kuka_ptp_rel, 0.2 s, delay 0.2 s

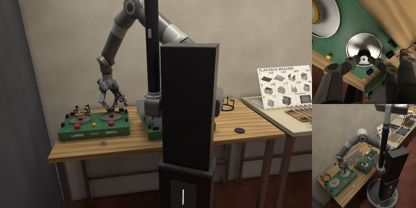R joints -81 44 -8 96 -3 47 78, 210 559 141, 0 0 -100, 92 -39 0, 19, tips 0 -22 175, 30 107 171, 0 20 178, -30 95 176. Torso joints 907. Base. Camera -921 -193 656, 87 35 -36, 36 -93 -3

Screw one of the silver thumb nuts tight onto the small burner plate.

PTP_REL {A1 -3.89, A2 0.83, A3 -5.34, A4 0.03, A5 5.62, A6 1.02, A7 17.00}
GRIP(4.3)
